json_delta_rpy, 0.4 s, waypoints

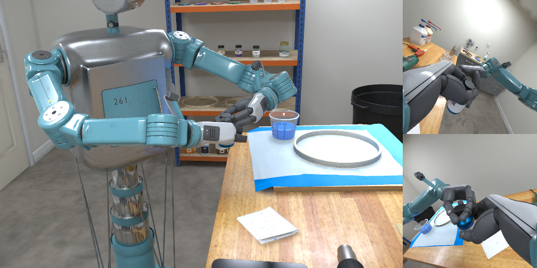R 543 44 262, -57 70 -44, 77 63 0, 34, tips 15 21 124, 20 70 125, 3 71 125. L 534 31 299, -47 -83 -28, -87 48 5, 0, tips 17 -38 122, 17 -54 122, 7 -46 67. Camera 1312 -589 660, -75 54 -37, 60 80 -4

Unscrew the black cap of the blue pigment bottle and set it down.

{"right": {"position": {"x": -0.3, "y": 0.8, "z": 0.1}, "rotation": {"roll": 0.0, "pitch": 0.0, "yaw": -0.1}, "grip": 0.21, "thumb": {"thumb_x": 5.4, "thumb_y": 40.0, "thumb_z": -15.9}, "index": {"index_x": 0.2, "index_y": -26.0, "index_z": -9.0}, "middle": {"middle_x": 1.5, "middle_y": -14.1, "middle_z": -4.9}}, "left": {"position": {"x": -0.2, "y": -0.8, "z": -0.1}, "rotation": {"roll": -0.1, "pitch": 0.0, "yaw": 0.1}, "thumb": {"thumb_x": 4.7, "thumb_y": -38.2, "thumb_z": -22.9}, "index": {"index_x": 7.0, "index_y": 31.9, "index_z": -20.3}, "middle": {"middle_x": -0.9, "middle_y": -4.1, "middle_z": 13.1}}}
